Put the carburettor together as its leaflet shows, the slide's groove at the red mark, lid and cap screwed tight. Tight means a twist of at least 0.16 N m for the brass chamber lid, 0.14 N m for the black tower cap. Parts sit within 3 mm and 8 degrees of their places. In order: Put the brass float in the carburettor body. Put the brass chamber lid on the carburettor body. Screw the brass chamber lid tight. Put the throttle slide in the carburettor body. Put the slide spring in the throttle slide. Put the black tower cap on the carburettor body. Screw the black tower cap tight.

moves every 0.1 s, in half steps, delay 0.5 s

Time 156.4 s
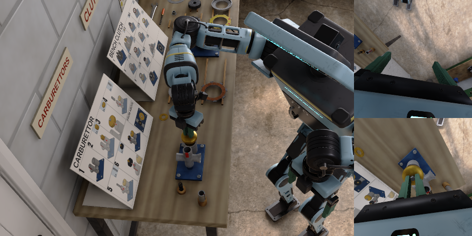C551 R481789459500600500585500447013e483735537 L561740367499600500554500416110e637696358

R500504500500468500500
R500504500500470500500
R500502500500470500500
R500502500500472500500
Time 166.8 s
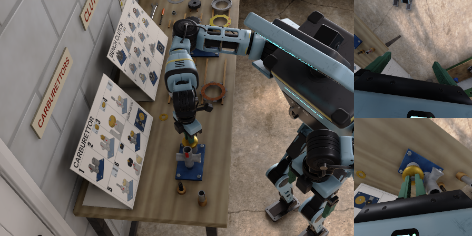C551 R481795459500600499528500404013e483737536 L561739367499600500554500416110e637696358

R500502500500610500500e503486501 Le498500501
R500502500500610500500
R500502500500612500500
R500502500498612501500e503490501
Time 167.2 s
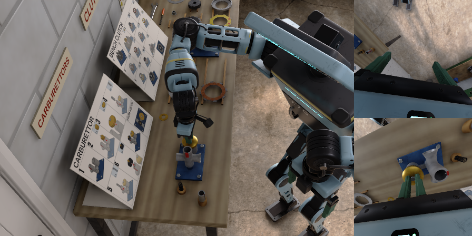C551 R481795459500600500457500410013e483735536 L561740367499600500554500416110e637696358

R500502500500610500500
R500502500500610500500
R500502500500610500500e504486498
R500502500500610500500
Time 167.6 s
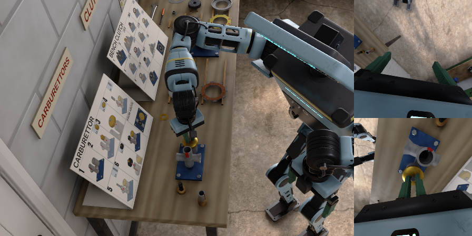C551 R481795459500600500404500472013e483733536 L561740367499600500554500416110e637696358

R500502500500610500500
R500502500500610500500e504486498
R500502500500610500500
R500502500500610500500
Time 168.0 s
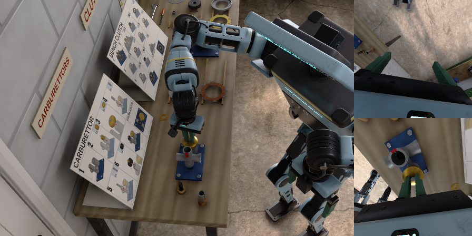C551 R481795459500600499421500561013e484730536 L561740367499600500554500416110e637696358

R500502500500610500500e504484500
R500502500500610500500
R500502500500610500500
R500502500500608500500
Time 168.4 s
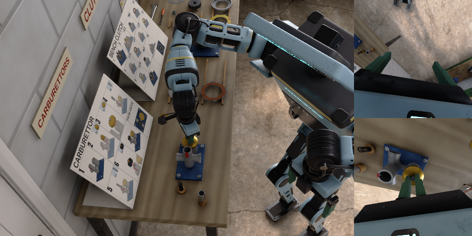C551 R481795459500600500492500600013e485728535 L561739367499600500554500416110e637696358

R500502500500596500500e505484498
R500502500500576500500
R500502500500546500500
hold
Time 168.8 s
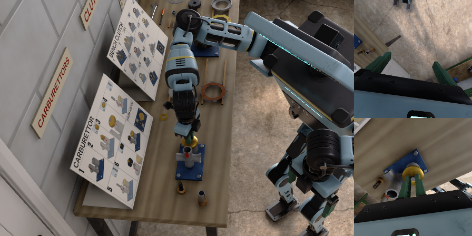C551 R481796459500600500569500573013e486725535 L561740367499600500554500416110e637696358

hold
R500502500500500500511
hold
hold
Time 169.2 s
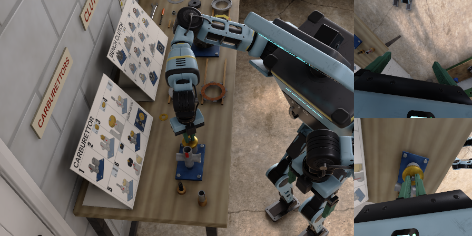C551 R481796459500600500596500527013e486722534 L561740367499600500554500416110e637696358

R500500500
R500500500500498500500
R500498500500476500500
R500496500500448500500
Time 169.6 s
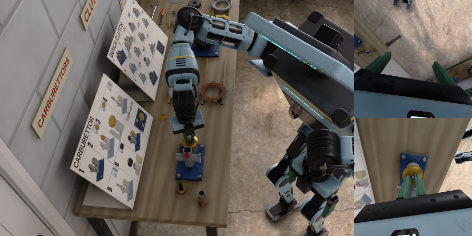C551 R481796459500600500597500523022e486722534 L561740367499600500554500416110e637696358

R500496500500422500500
R500498500500402500500e497508503
R500500500500392500500
R499500498500390500500
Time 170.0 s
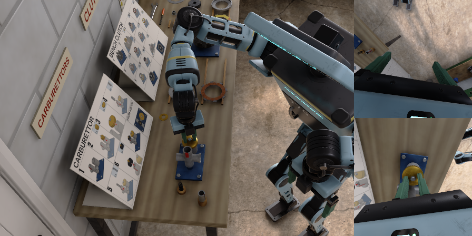C551 R481795459500600500594500535024e486723534 L561740367499600500554500416110e637696358

R500500500500390500500
R500500500500390500500e497510503
R500500500500390500500
R500500500500390500500
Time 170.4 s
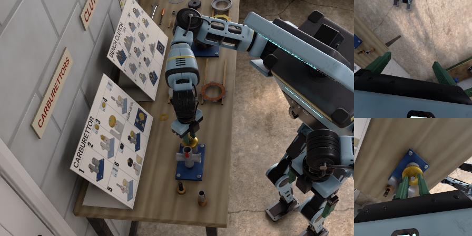C551 R481795459500600500554500584024e486725535 L561739367499600500554500416110e637696358

R500500500500390500500
R500500500500390500500e498508501
R500502500500390500500
R500500500500390500500
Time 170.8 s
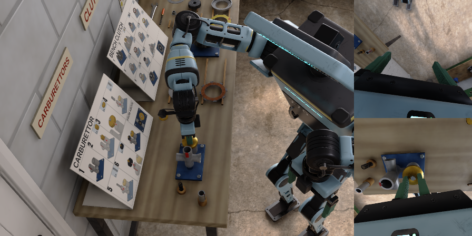C551 R481795459500600500474500597024e485728535 L561740367499600500554500416110e637696358

R500500500500390500500e498508501
R500500500500388500500
R500500500500390500500
R498500501500390500500e498508501
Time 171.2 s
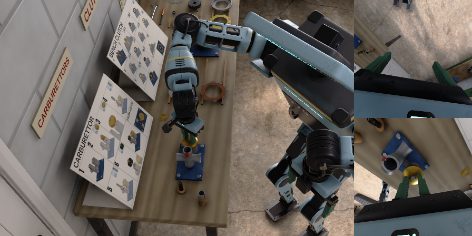C551 R481795459500600500407500536024e484731536 L561740367499600500554500416110e637696358

R498500501500390500500
R500500500500390500500
R500502500500390500500
R500500500500388500500e498504501
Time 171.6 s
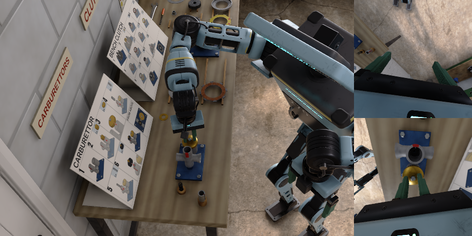C551 R481795459500600500411500455024e483734536 L561740367499600500554500416110e637696358

R500500500500390500500
R502500499500390500500
R500500500500390500500
R500500500501390502500e499504498
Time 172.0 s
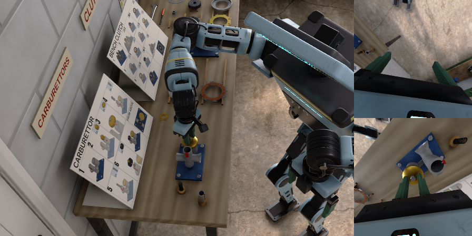C551 R481795459500600499464499407024e483736537 L561740367499600500554500416110e637696358

R500500500501390502500
R500500500500390500500
R500504500502408499500e498508496
R500504500500430500500
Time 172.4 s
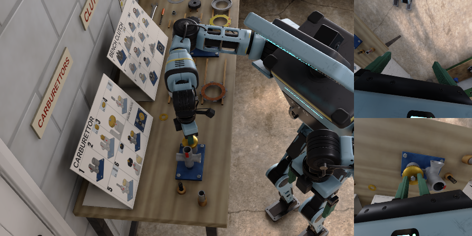C551 R481795459500600499546499411024e483738537 L561740367499600500554500416110e637696358

R500502500500458500500
R500502500500482500476
R500500500500494500500
R500500500
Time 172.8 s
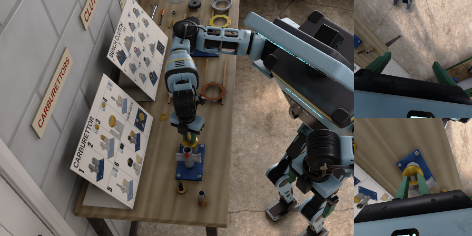C551 R481795459500600500597500475024e482739537 L561739367499600500554500416110e637696358

hold
R500502500500502500500
R500502500500522500500
R500502500500550500500e501492497
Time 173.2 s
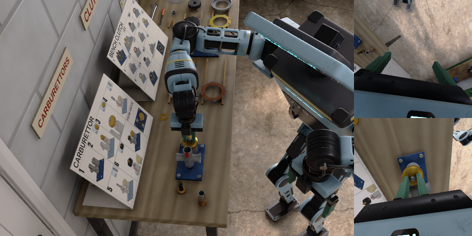C551 R481796459500600499599500489013e482740537 L561740367499600500554500416110e637696358

R500502500500578500500
R500502500500598500500
R500502500500608500500e501492497
R500502500500610500500
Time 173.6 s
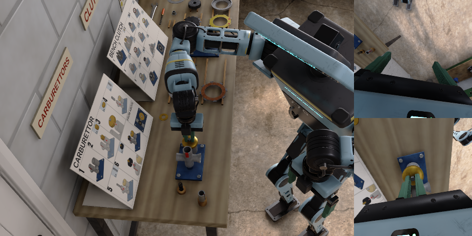C551 R481796459500600499597500477013e482740537 L561740367499600500554500416110e637696358

R500502500500610500500
R500502500500610500500e501492497
R500502500500612500500
R500502500500612500500e501486502
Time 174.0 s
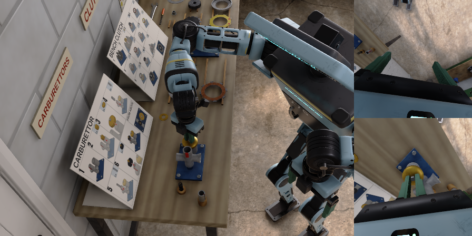C551 R481796459500600499556500417013e483738537 L561740367499600500554500416110e637696358

R500502500500610500500
R500502500500610500500
R500502500498610501500e503492501
R500502500498610501500
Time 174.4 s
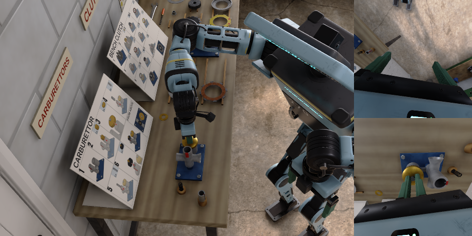C551 R481796459500600500486500401013e483737536 L561740367499600500554500416110e637696358

R500502500500610500500
R500502500499610498500e503490501
R500502500499610498500
R500502500500610500500
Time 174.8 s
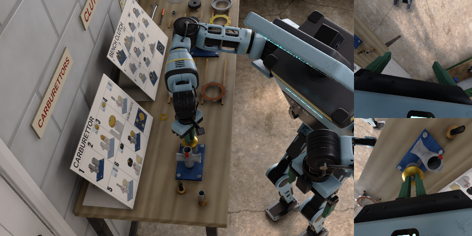C551 R481796459500600500417499444013e483734536 L561740367499600500554500416110e637696358

R500502500500610500500e504486498
R500502500500610500500
R500502500500610500500
R500502500500610500500
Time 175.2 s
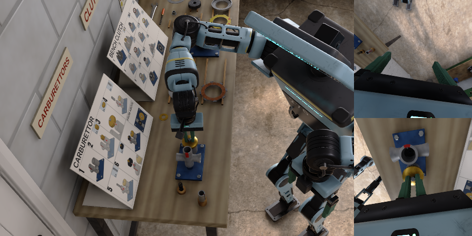C551 R481796459500600499403500523013e484732536 L561739367499600500554500416110e637695358

R500502500500610500500e504486498
R500502500500610500500
R500502500500610500500
R500502500500610500500e505484496
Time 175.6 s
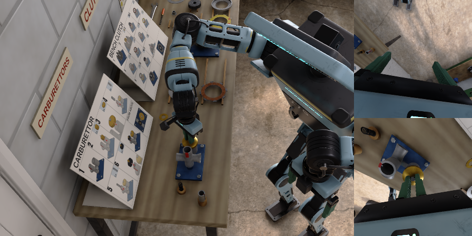C551 R481796459500600499452500588013e484730536 L561740367499600500554500416110e637696358

R500502500500610500500
R500502500500610500500
R500502500500596500500
R500502500500576500500e505486496
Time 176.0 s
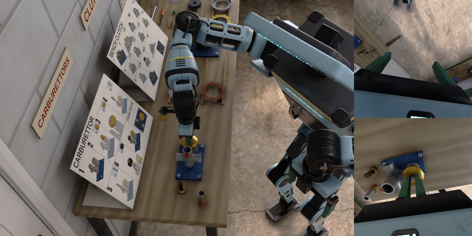C551 R481796459500600500543501591013e485728535 L561740367499600500554500416110e637696358

R500502500500546500500
hold
hold
R500502500500500500511
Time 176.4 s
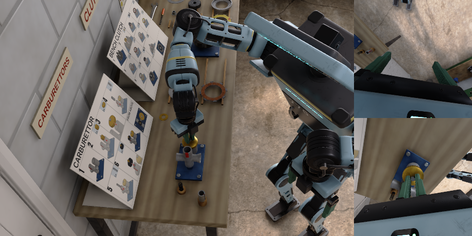C551 R481796459500600500593500537013e486725534 L561740367499600500554500416110e637696358

hold
hold
hold
R500500500498496501500
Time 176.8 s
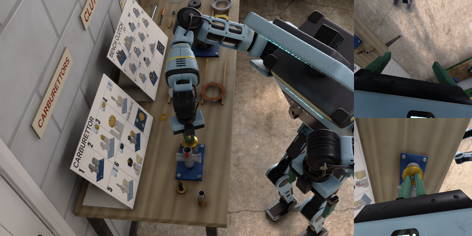C551 R481796459500600500597500523013e486723534 L561740367499600500554500416110e637696358

R500498500500476500500
R500496500500450500500
R499498498500426500500
R500500500500408500500
